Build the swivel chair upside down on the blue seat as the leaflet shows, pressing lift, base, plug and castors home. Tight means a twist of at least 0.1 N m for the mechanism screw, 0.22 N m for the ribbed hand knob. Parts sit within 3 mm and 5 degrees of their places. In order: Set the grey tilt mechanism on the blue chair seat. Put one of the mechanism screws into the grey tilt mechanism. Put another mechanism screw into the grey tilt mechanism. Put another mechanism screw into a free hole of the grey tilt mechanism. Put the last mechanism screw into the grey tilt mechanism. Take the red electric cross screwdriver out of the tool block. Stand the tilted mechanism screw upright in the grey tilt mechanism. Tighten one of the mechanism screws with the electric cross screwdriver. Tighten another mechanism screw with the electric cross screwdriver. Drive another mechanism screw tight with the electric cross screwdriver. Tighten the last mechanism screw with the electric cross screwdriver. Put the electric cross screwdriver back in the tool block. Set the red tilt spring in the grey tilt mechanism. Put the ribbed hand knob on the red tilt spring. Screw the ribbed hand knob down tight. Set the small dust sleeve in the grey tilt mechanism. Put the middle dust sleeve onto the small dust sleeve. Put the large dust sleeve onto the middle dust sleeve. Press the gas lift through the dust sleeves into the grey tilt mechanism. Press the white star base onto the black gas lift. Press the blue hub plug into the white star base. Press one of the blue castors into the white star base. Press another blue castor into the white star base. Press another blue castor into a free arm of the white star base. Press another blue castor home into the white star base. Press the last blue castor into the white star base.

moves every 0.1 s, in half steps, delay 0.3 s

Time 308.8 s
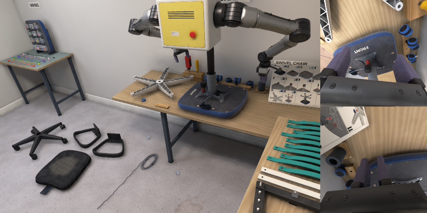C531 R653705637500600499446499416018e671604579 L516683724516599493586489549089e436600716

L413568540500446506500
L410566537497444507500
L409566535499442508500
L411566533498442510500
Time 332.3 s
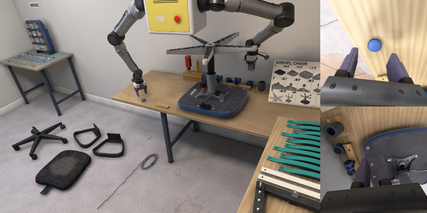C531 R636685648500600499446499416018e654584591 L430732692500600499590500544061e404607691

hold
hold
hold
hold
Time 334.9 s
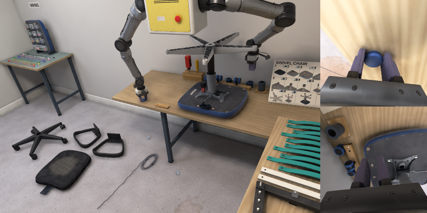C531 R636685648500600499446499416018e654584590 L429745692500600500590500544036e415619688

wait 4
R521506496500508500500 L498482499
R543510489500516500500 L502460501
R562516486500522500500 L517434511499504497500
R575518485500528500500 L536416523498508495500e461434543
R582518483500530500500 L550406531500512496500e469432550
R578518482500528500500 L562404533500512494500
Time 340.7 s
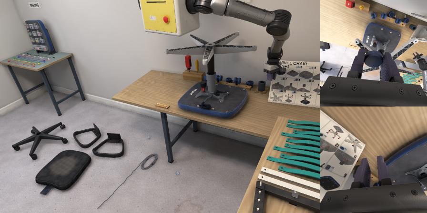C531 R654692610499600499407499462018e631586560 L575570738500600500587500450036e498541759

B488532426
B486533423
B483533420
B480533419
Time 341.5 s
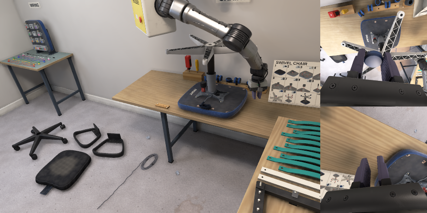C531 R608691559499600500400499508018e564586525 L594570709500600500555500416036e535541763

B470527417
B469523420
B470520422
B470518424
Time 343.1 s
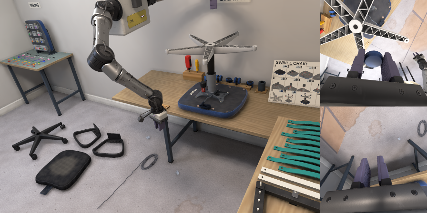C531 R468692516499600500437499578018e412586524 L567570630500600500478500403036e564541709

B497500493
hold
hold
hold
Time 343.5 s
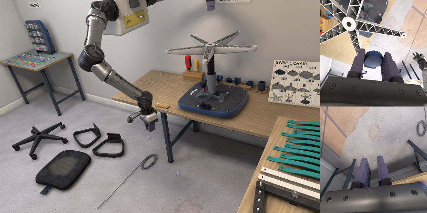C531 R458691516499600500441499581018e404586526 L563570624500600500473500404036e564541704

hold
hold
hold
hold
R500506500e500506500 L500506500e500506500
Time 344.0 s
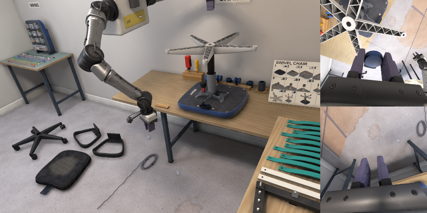C531 R459691516499600500441499581018e404586526 L563570624500600500473500404036e564541704

R500518500e500518500 L500518500e500518500
R499532502e500532500 L500532500e500532500
R499540502e500540500 L500540500e500540500
R500550500e504546501 L500548500e500546500
R501552498e504548501 L500552500e501548503
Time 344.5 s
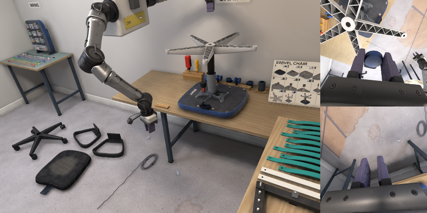C531 R459696516499600500441499581018e404590526 L563574624500600500473500404036e564545704

R500548500e501548503 L500550500e499546502
R500538500e498540499 L500540500e500540500
R501540498e500540500 L500540500e500540500
R501542498e500542500 L500542500e500542500
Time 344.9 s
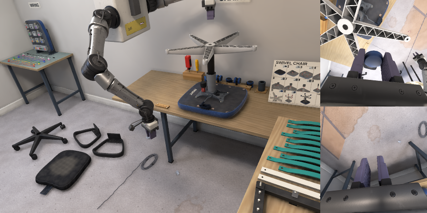C531 R458708516499600501441499580018e404600526 L563586625500600500473500404036e564555705

R500542500e500542500 L500540500e500542500
R500540500e498540499 L500538500e500540500
R500540500e498540499 L500540500e500542500
R500540500e498540499 L500542500e500542500
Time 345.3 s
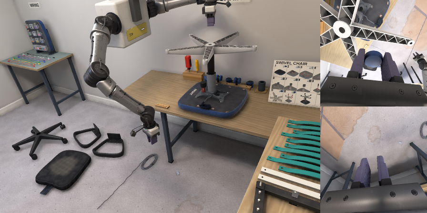C531 R459717516499600500441499581018e405609526 L563595625500600500473500404036e564564705

R500544500e500542500 L500544500e500544500
R500544500e500544500 L500544500e500544500
R500538500e498540499 L500538500e500540500
R500528500e493532497 L500526500e498534499
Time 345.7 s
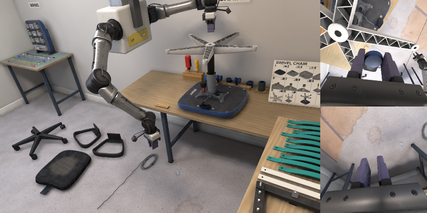C531 R459726516499600500441499581018e404619526 L563605624500600500473500404036e564574705

R500514500 L500514500
hold
hold
hold
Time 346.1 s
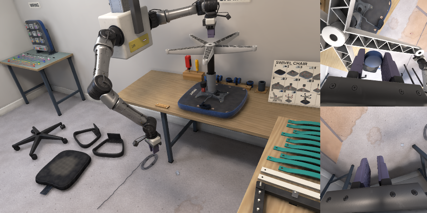C531 R458731516499600500441499581018e404626526 L563610625500600500473500404036e564581704

hold
hold
L504510521500506500500
L507522546500514500500
L511530569500522500500
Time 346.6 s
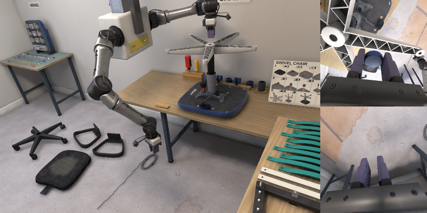C531 R458731516499600500441499581018e404625526 L563610625500600500473500404036e564581704

L513536581500526500500
L513538585500526500500
L512536582500526500500
L512530567500520500500
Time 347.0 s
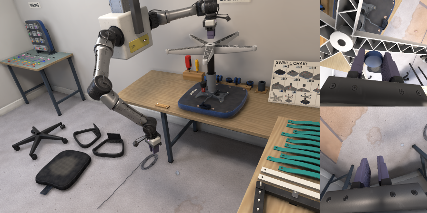C531 R459731516499600500441499581018e404625526 L565616638500600500459500409036e564585719

L509522547500514500500
L506512524502508501500
L501502507
hold
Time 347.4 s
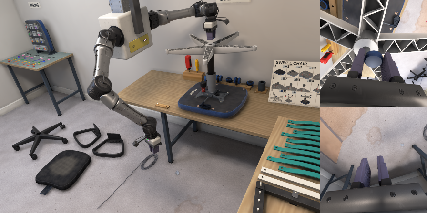C531 R458731516499600501441499581018e404625526 L567622652500600499446500416036e562590734

hold
L495516502
L491530505498500499500
L493536506
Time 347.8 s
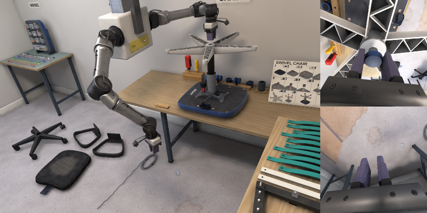C531 R459731516499600500441499581018e404625526 L568623654500600500444500417036e562590734

L494536504e498510506
L497526501e499500502
L500512500e499504502
Le500502500
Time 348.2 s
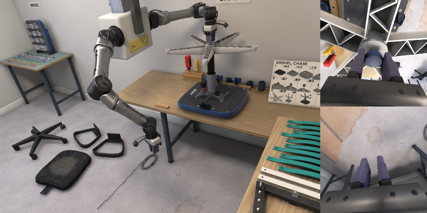C531 R458731516499600500441499581018e404625526 L566629655500600499444500417036e561592736

L500504500
hold
hold
L500508500
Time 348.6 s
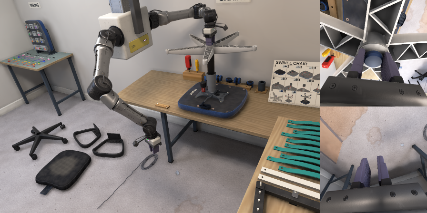C531 R458731516499600500441499581018e404625526 L566631655500600500444500417036e561592737

L500512500
L500518500
L500522500
L500526500
L500530500
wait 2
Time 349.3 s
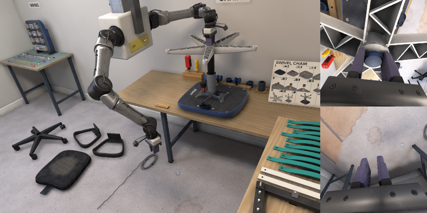C531 R459731516499600500441499581018e404626526 L566632655500600499444500417036e561593737

L500524500
L500518500
L500512500
L502506501
L503500499
L503494499
hold
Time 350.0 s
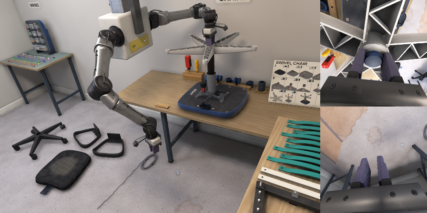C531 R459731516499600500441499581018e404626526 L566632655500600500444500417036e561593737

hold
L502500501
hold
hold
hold
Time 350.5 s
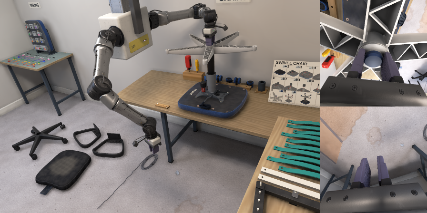C531 R458731516499600500441499581018e404625526 L566632655500600500444500417036e561593737

hold
hold
hold
hold
L500500500500500500514
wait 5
L500494500
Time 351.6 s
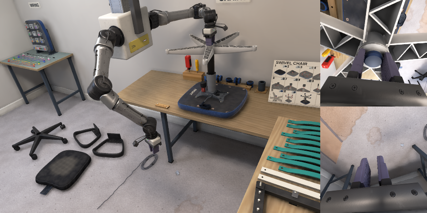C531 R458731516499600500441499581018e404625526 L566632655500600500444500417039e561593737

L500476500
L502462501
L503472499
hold
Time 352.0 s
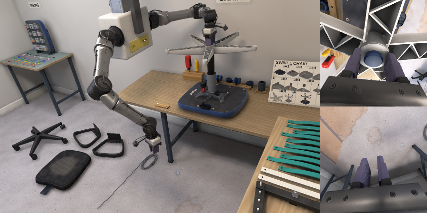C531 R458731516499600500441499581018e404626526 L566629655500600500444500417050e561592736

hold
hold
B499500498
B494500488
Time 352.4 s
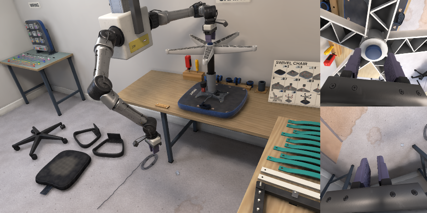C531 R458731516499600500441499581018e404626526 L566626655500600499444500417050e561591736

R498500499 B484500472
B475500455
B468499444
L495502502 B467497441
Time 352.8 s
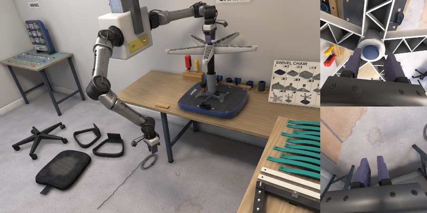C531 R451731516500600500444500583018e396626529 L564625651500600499441500419050e561591733

B470496446
B477496457
B486497474
hold
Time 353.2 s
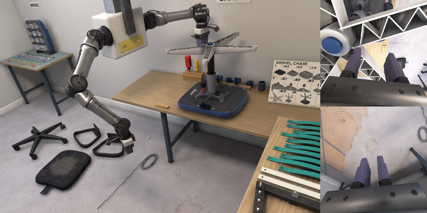C531 R411731523499600501459499591018e361625544 L546626636500600500428500431050e559591716

hold
hold
hold
hold
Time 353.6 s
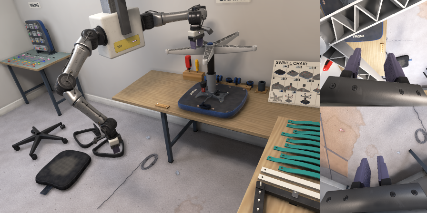C531 R402731525500600501463499593018e352625549 L542626632500600500425500434050e557591712

hold
hold
hold
L500500500
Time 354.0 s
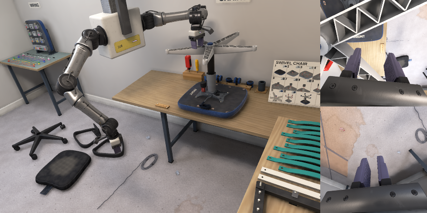C531 R402731525500600501463499593018e352625549 L542626632500600499425500434050e558591712

hold
L504496510501498503511
L514490534503492510500
L527480561503486519500
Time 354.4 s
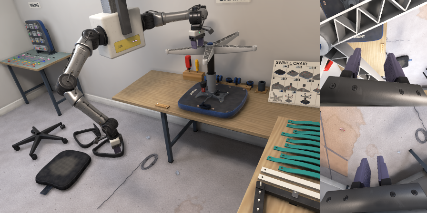C531 R402731525499600501463499593018e352625549 L542626632500600499425500434050e558591712

L537472586506478528500
L540466598508472533500
L541466602508466533500
L539472602510460534500
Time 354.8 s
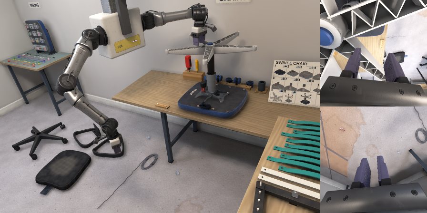C531 R402731525500600501463499593018e352625549 L547622645486599502433492426058e556590724

L540484600513456533500
L542498594516452530500
L540516587517448526500
L540538578520446521500
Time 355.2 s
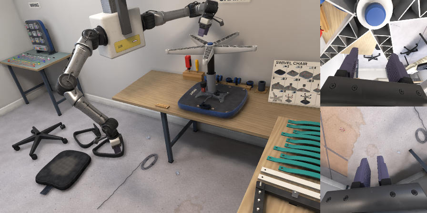C531 R402731525500600501463499593018e352625549 L556616667461592500461484409061e551590743

L542558568522446515500
L541576559522448511500
L538592552522450504500
L533602546521450502500
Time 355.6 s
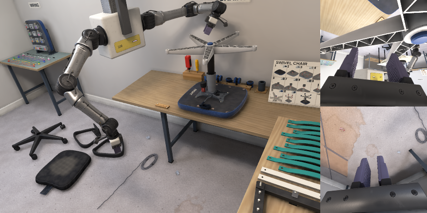C531 R402731525500600501463499593018e352625549 L566623685447585494503495400061e545591756

L529608540518452499500
L525610534517456496500
L520612532517460494500
L518614531516460491500
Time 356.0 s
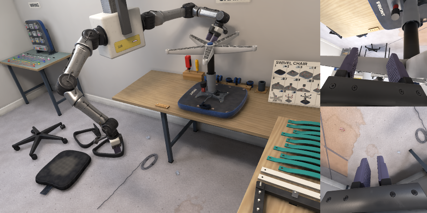C531 R402731525500600501463499593018e352625549 L573645695448584487540510409061e542593761

L514614529514462491500
L510612530513462490500
L507614531511462489500
L503612536511462489500e506516491
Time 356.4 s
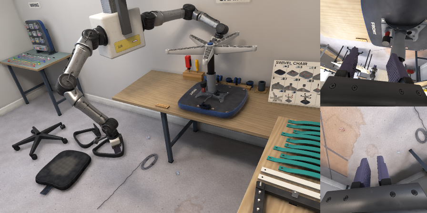C531 R402731525499600501463499593018e352625549 L577670702457589483566518427061e542596761

L500610539512462487500e504516491
L496606542510462485500e503520493
L487606553510462485500
L480596561509460484500
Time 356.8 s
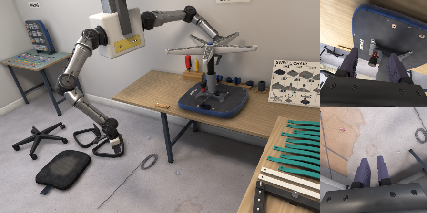C531 R402731525499600501463499593018e352625549 L578695710470593480585517451061e543600759

L473586573507458481500
L471568577506462481500
L474542565504472484500
L480522544502480490500
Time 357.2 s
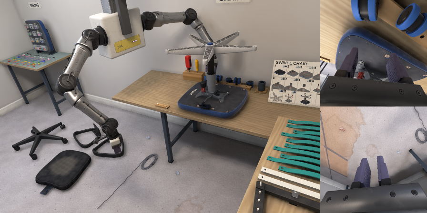C531 R402731525499600501463499593018e352626549 L574717723488597480598508480061e542605760

L492508520
L498500506501498498500
hold
hold
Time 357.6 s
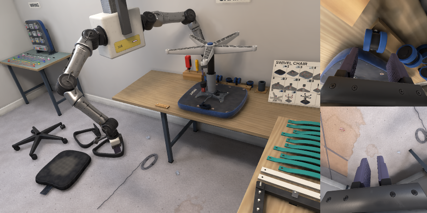C531 R402731525499600501463499593018e352626549 L569723734499598480600500496061e540605762

L500516504498500499500
L501532509496500500500
L500540506496502500500
L500544500496502499500
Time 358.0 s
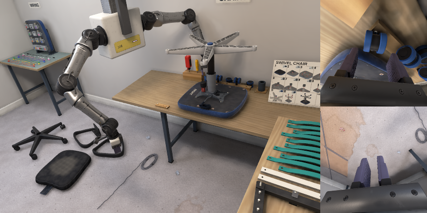C531 R402731525500600501463499593018e352626549 L570726734500598480600500496061e540605762

L501544496498500499500
L500538496
L500528494
L500520496
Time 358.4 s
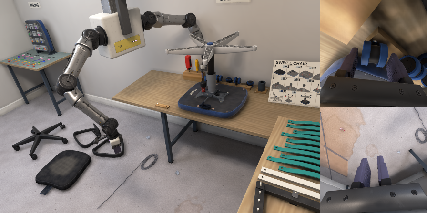C531 R402731525499600501463499593018e352626549 L570734734499597477600500496061e540614758

L501510498
hold
hold
L500500500500500500460
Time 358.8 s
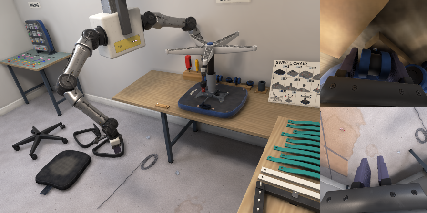C531 R402731525499600501463499593018e352626549 L570739733499597478600500496061e540618756

L500500500500500500460
L500500500500500500460
hold
L500500500500500500460
L500500500500500500460
L500500500500500500490
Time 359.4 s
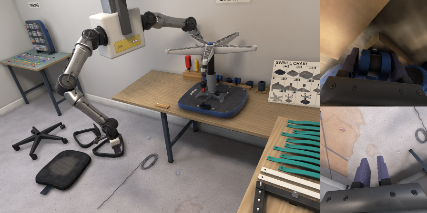C531 R402731525499600501463499593018e352626549 L570739733499597477600500496049e540618756

L500500500500500500490
L500500500500500500490
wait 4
L500484500
L501466498499504502500
L515448489505520509500
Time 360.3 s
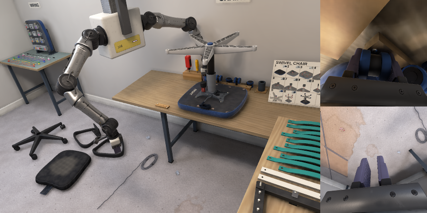C531 R402731525499600501463499593018e352626549 L570739733499597477600500496045e540618756

L529432477511538515500
L535412467513546520500
L533400466516544526500
L533394470514538525500
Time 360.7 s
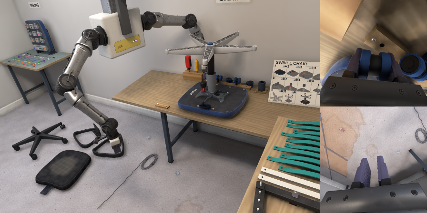C531 R402731525499600501463499593018e352626549 L572728731491598482598506481045e542611757

L536390475510530523500
L537388483508524518500
L539386490506520513500
L541386495504518510500
